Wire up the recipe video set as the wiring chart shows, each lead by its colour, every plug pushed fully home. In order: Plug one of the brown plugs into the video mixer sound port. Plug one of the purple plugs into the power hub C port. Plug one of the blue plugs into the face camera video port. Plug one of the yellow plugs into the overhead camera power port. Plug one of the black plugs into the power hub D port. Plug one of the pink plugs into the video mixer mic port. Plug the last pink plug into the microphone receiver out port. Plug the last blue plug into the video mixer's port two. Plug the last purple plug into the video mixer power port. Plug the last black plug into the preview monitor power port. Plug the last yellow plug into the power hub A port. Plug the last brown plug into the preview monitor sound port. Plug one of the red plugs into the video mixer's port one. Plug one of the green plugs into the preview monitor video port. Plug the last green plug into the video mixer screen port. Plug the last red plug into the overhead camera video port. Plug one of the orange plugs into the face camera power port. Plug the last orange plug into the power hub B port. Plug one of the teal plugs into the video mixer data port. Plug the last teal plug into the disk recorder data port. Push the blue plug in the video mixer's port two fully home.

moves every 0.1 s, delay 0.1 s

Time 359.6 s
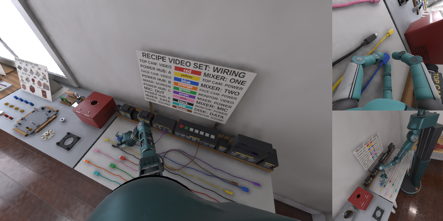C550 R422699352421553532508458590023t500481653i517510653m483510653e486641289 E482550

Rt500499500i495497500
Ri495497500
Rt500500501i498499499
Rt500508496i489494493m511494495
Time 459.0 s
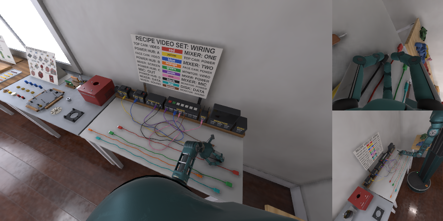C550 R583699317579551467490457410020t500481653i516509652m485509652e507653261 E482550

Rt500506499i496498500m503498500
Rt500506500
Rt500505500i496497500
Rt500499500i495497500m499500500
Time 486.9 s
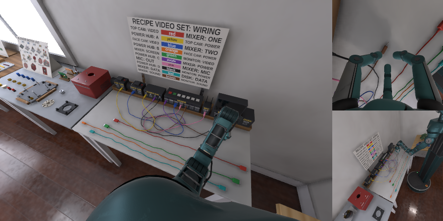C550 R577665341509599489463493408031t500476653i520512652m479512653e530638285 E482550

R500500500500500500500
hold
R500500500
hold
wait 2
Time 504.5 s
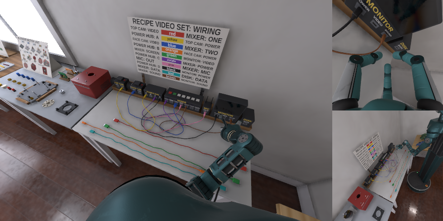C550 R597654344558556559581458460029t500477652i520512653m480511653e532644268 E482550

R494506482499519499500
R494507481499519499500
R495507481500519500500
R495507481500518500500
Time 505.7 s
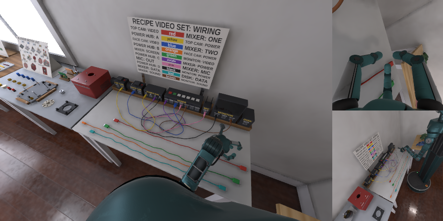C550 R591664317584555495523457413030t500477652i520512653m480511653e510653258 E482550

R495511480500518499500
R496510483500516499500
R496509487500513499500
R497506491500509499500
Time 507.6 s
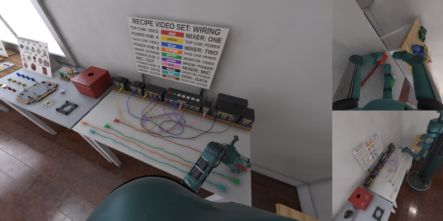C550 R601674301578553466490457410030t500477652i520512653m480511653e511653258 E482550

R501507500
R500505500
hold
hold
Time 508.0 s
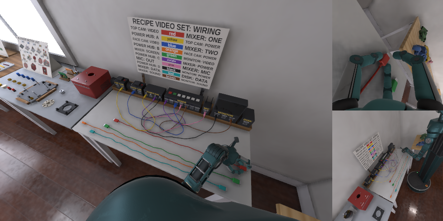C550 R602676301578552467490457410029t500478652i520512653m481511652e511653257 E482550

R499503500500501501500t500502501i497498500m502499500
Rt500504500i495497500m504498500
Rt500504500
R500502499t500499500i495497500m499500500
Rt500499500i495497500
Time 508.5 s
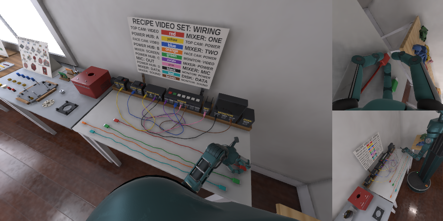C550 R602676301578553466490458410022t500481652i516509653m483510652e511653257 E482550

Ri495497500
Ri495497499
Rt500507497i490494494m510495496
Rt500516493i481489487m520488489
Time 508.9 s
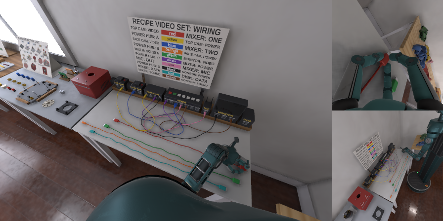C550 R602676301578553466490458410018t500480652i511506653m483510652e511653257 E482550

Rt500522488i476486480m528484481
Rt500516492i489494492m520489488
Rt500512495i497498498m515491492
R500500500t500514493i495497497m518489489
R500497500t500517491i493496494m521488487
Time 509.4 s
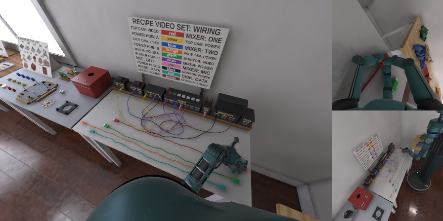C550 R602676301578553466490457410008t500482651i499500645m485509651e511653257 E482550

R500492500t500519490i490494492m523486484
R500486500t500514493i495497497m518489489
R499484501i496498497m518489489
R499489501m518489489
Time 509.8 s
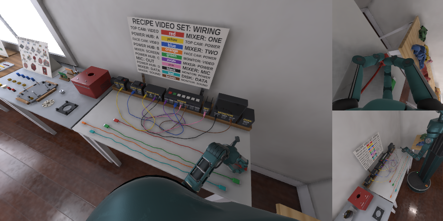C550 R602673301578553466490457410008t500482651i499499645m485509651e512653258 E482550

Rm518489489
hold
hold
R495493505500496499500
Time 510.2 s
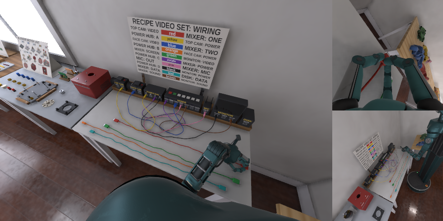C550 R602671301578553466490457410008t500482651i499499645m485509651e512653258 E482550

R489485511500493499500
R482479518501489499500
R476476524501486498500i496498498m518488489
R471477529501484498500m518488489
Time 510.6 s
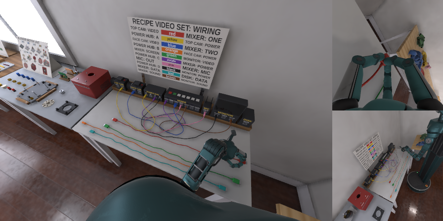C550 R596664307582552477501458409008t500482651i499499645m485509651e510653258 E482550

R467479533501483498500t500517491i494496496m520486487
R465483534501483499500t500519489i492495493m523485484
R464486535501483499500t500521488i489494491m525483482
R464488535500483499500m525483481
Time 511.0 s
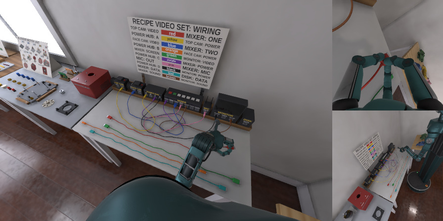C550 R582655322587550499522459411008t500483651i499499645m485509651e507654258 E482550

R463490535500483499500i490494492m525483482
R463492536501483499500m525483482
R462493536501483499500t500519490i492495494m523485484
R462494536501484499500t500517491i494496496m521485486
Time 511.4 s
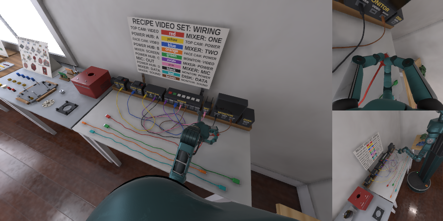C550 R565651338585548521543459420008t500483651i499499645m485509651e505653260 E482550

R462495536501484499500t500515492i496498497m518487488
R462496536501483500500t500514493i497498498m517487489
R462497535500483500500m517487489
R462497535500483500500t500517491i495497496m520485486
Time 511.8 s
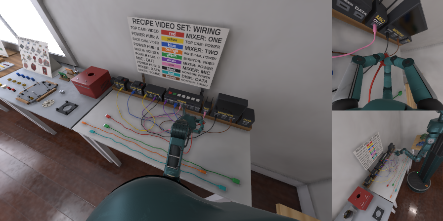C550 R549649353578547541561459432008t500482651i499499645m485509651e503653264 E482550

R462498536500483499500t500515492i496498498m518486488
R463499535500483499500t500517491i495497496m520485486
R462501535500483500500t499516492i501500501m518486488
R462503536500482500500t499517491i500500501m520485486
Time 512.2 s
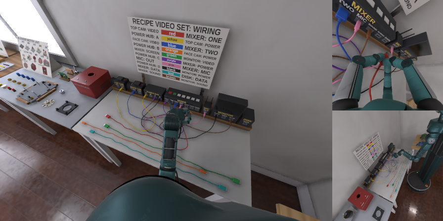C550 R532648369566546559575458449010t500483651i496498643m485509651e502651270 E482550

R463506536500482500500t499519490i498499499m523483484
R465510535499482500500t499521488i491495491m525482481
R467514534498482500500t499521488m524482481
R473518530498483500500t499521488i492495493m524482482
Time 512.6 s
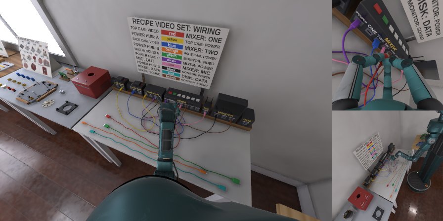C550 R515652385549547574585457471011t500483651i495497642m485509651e500648278 E482550

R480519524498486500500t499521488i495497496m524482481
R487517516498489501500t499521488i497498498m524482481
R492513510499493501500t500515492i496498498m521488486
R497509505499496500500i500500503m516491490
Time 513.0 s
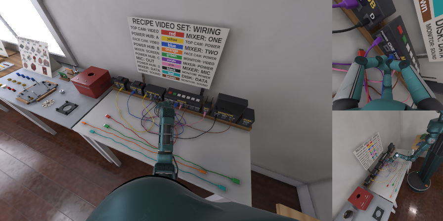C550 R507659394534549580589457488002t500492647i488493635m495503646e500646283 E482550

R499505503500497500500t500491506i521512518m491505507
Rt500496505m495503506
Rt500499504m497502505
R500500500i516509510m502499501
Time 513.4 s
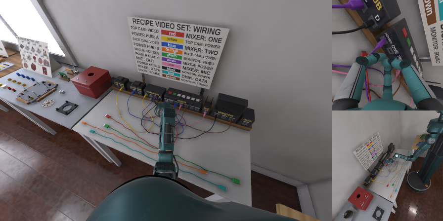C550 R506661396532549581590457491004t500486653i498499646m488507653e501645284 E482550

R499496497500498500500t500497499i512507503m498501499
R499490493499495500500t500491499i511506501m492504499
R500485487498491500500
R502482482497488500500
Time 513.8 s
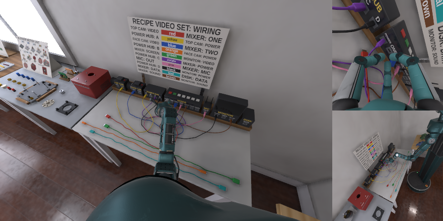C550 R506658394527550582590457496017t500483652i514508652m486508652e501645284 E482550

R505484475496487500500
R507488469495486499500
R510495464495485500500
R513502461494484500500
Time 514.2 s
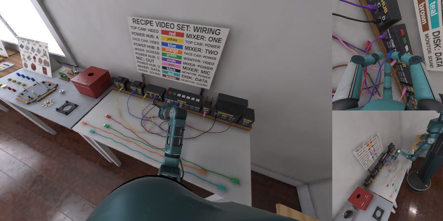C550 R507652382511555583588456517024t500480652i517510653m482510652e505646281 E482550

R514509459494484500500
R515512459494485501500
R513513466495488501500
R507509481497493500500
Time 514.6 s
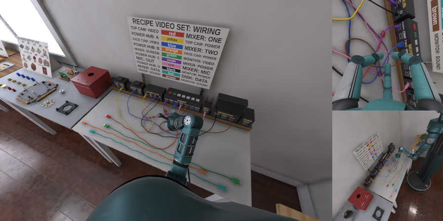C550 R513656365492561579582459540024t500480652i517510653m482510652e510649275 E482550

R502504494499498500500
hold
hold
hold
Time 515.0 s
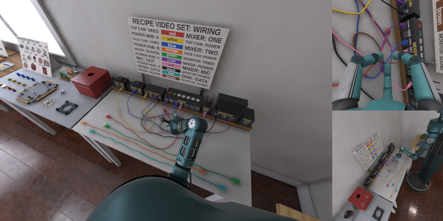C550 R514658362489562578581460543024t500480652i517510653m482510652e512649273 E482550

R500499500
R500494500e500493500
R500486500e500485500
R500482500e500481500
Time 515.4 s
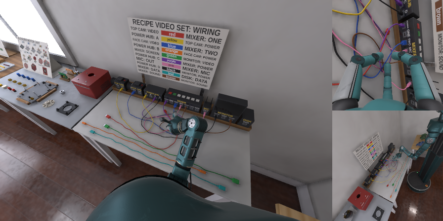C550 R514658362489562578581460543024t500480652i517510653m482510652e511650273 E482550

R500484500e500483500
R500491500e500490500
hold
hold
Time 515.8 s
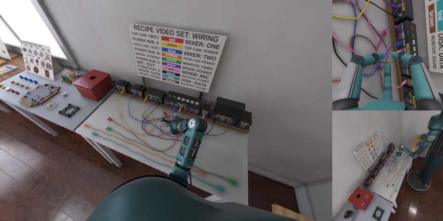C550 R514658362489562578581460543024t500480652i517510653m482510652e511649273 E482550

hold
hold
R500502500502498501500
R500506500504495501500
R500510499506493502500
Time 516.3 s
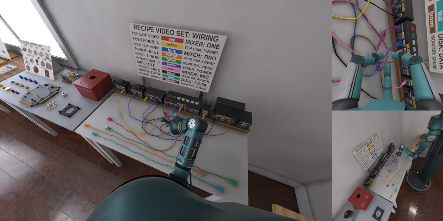C550 R514658362488561578581460544024t500480652i517510653m482510652e512649272 E482550

R499512500508491503500
R499515500509490503500
R499516499510489503500
R499514499509490502500
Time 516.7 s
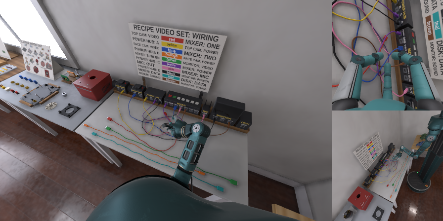C550 R513663362475552582576458549024t500480652i517510653m482510652e512650269 E482550

R499511499507492502500
R500507500504495501500
R500504500503497501500
hold
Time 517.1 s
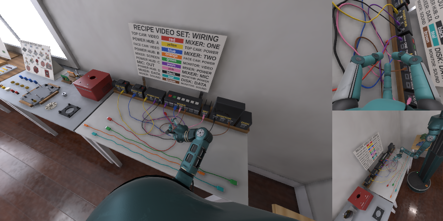C550 R513668362464542583571455554024t500480652i517510653m482510652e513651268 E482550

R500501500
hold
hold
hold
R497506505
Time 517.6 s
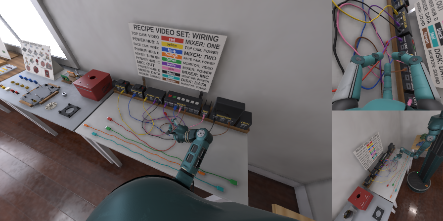C550 R513668362463541583571454554024t500480652i517510653m482510652e513651268 E482550

R495513510
R494515513
R495514512
R496511508
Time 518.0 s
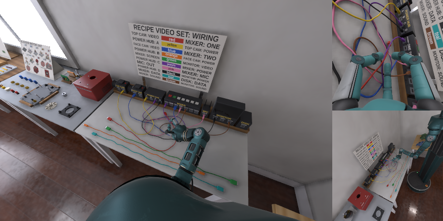C550 R511673366463540583571454554024t500480652i517510653m482510652e513650269 E482550

R498507504
hold
hold
Rt500502500i497498500m502499500
Rt500505500i495497500m504498500
